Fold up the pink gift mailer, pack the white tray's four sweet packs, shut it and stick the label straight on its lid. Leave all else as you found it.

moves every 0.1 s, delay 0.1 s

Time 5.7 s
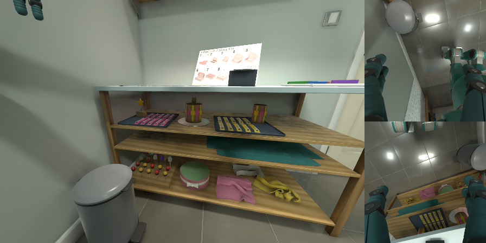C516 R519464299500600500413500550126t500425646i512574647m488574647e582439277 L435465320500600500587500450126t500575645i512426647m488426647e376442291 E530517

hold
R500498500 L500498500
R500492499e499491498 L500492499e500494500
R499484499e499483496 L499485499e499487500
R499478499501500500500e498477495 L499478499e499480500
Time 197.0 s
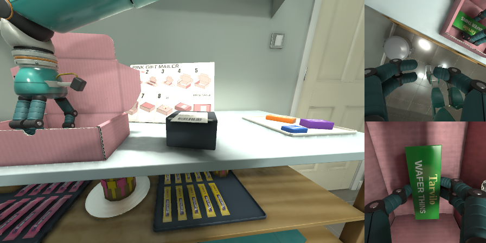C514 R425528321500600500511500401044t500470645i512531646m488531646e496451314 L396488276503598517588490546024t500521630i512480631m488480631e372437195 E472514

R500504500
R500500500
hold
hold
hold
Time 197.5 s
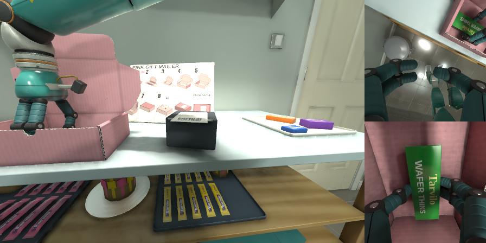C514 R425529321500600500511500401044t500470645i512531646m488531646e496451314 L396488276503598517588490546024t500521630i512480631m488480631e372437195 E472514

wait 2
Rt500515496i500488498m500488498
R500500500500501500500t500506498i500495499m500495499
Rt500499500i500501500m500501500
Rt500498500i500502500m500502500
Rt500498500i500503500m500503500
hold
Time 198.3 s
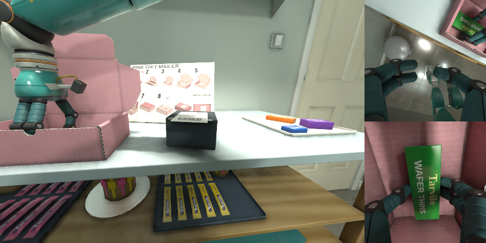C514 R425529321500600500510500400050t500467645i512533647m488534646e496451314 L396488276503598517588490546024t500521630i512480631m488480631e372437195 E472514

Rt500498500i500502500m500502500
Rt500496500i500503500m500503500
Rt500496500
hold
hold
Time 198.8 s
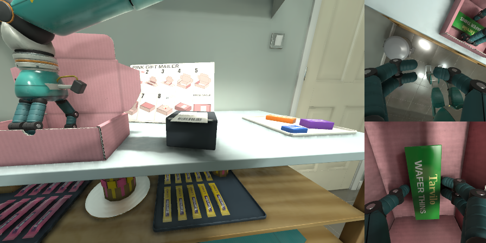C514 R425529321500600500510500400056t500463645i512536646m488536646e496451314 L396488276503598517588490546024t500521630i512480631m488480631e372437195 E472514

hold
R500484499
R500468498
R502460496
R506462493t500499500i500501500m500501500
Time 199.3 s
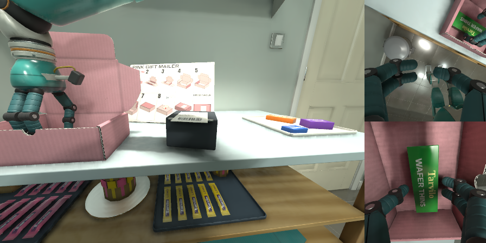C514 R425520320500600500510500400057t500463645i512536646m488536646e498445314 L396488276503598517588490546024t500521630i512480631m488480631e372437195 E472514

R516464485
R526468479500499499500t500498500i500502500m500502500
R535474481500497500500
R540481488500494500500t500498500i500502500m500502500
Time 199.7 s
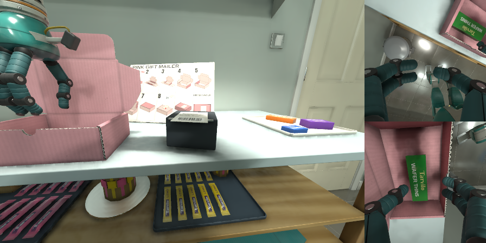C514 R433505313500600500511500401059t500461645i512537646m488537646e508432316 L396488276503598517588489546024t500521630i512480631m488480631e372437195 E472514

R546489499500489499500
R550496507499485499500t500498500i500502500m500502500
R553500512499483499500e550495517
R553501514499483499500t500498500i500502500m500502500e551497514
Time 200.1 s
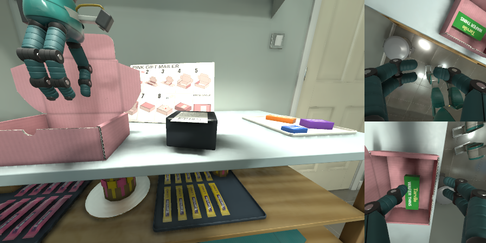C514 R453501313499600500528500404062t500460645i512539646m488539646e528427323 L395488276503598517588489546024t500521630i512480631m488480631e372437195 E472514

R553501514500483499500e552499511
R553501513500484499500i500502500e553503509
R553501513500484499500m500501500e554505506
R553501513499483500500t500498500m500502500e554508502
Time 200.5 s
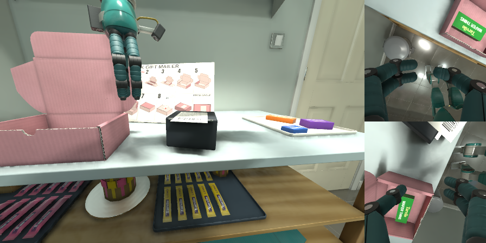C514 R476502319500600500551501414065t500458645i512541646m488540646e552428326 L396489276503598517588489546024t500521630i512480631m488480631e372437195 E472514

R553501514500483500500i500501500e555509498
R553501514500484499500i500502500m500502500e554510494
R552500513500484499500
R553501513500483499500t500499500m500502500
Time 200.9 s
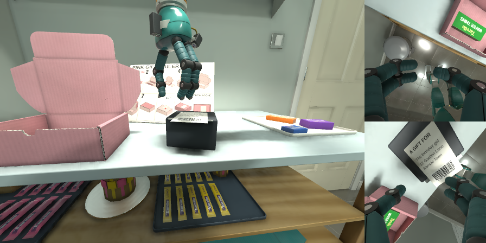C514 R496502324499600500568501427068t500457645i512542646m488542646e570431325 L396489276503598517588489546024t500521630i512480631m488480631e372437195 E472514

R553501513500483499500m500501500
R553501514500483499500t500498500i500502500m500502500
R552501513500483499500
R552501513500483499500t500498500
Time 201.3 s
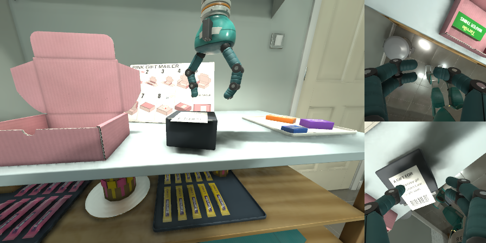C514 R521502330499600500586501449071t500456645i512543646m488544646e597441315 L396488276503598517588489546024t500521630i512480631m488480631e372437195 E472514

R553501513500484500500
R553500514500484500500t500498500i500502500m500502500
R553500514500483499500
R552501513500483499500
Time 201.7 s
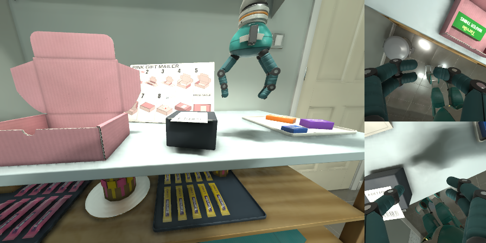C514 R544503336499600500596501471074t500454645i512545646m488545646e613448302 L396488276503598517588489546024t500521630i512480631m488480631e372437195 E472514

R553501513500483499500e523517471
R553501513500483499500t500498500i500502500m500502500e519519474
R552501514500483500500
R552501513500483500500
